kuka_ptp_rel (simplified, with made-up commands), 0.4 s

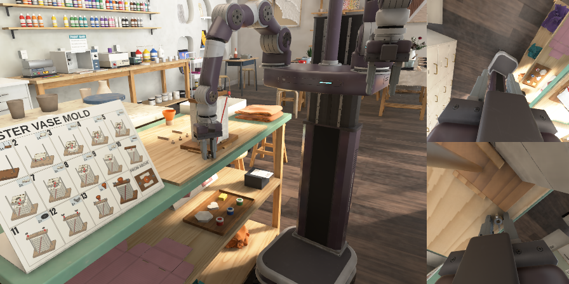R joints 4 53 29 80 0 17 113, 461 -219 884, -1 0 -100, -88 47 1, 25. L joints 20 -4 31 112 0 42 0, 340 290 1155, -1 -1 -100, 35 -94 0, 42. Torso joints 852. Base. Camera 1225 486 1307, -70 -63 -34, -66 75 -3

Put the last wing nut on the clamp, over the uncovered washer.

R: PTP_REL {A1 -0.21, A2 -0.14, A3 0.18, A4 0.17, A5 -1.19, A6 -0.44, A7 1.36}
R: GRIP(9.1)
L: PTP_REL {A1 -0.03, A2 0.06, A3 -0.01, A4 -0.06, A5 -0.01, A6 0.02, A7 0.04}
